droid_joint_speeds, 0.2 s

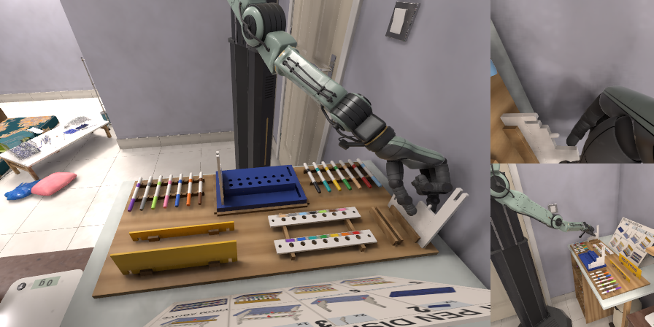R joints -97 44 28 48 -18 -108, -59 812 91, 25 66 -71, -88 45 12, 11, tips 20 35 149, 21 78 150, 8 52 90, -13 48 79. Torso joints 788. Base. Camera 453 913 489, -39 -68 -62, -86 51 -1

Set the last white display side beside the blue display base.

[0.00, 0.03, -0.07, 0.08, 0.02, -0.08, 0.95, -0.001, 0.018, 0.000, 0.000, -0.025, 0.000, 0.000, 0.000, 0.000, 0.000, 0.000, 0.000, 0.000, 0.000, 0.000, 0.00]
